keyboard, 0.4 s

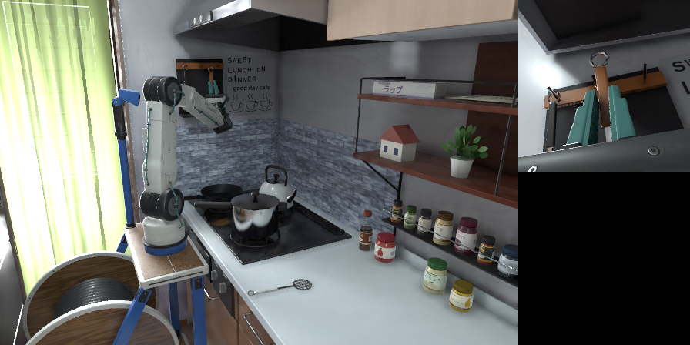R -232 70 1848, -24 -84 49, 90 0 44, 13. Camera 696, 0 28 96, 100 0 0

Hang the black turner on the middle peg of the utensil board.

> a33 r16 w26 x13
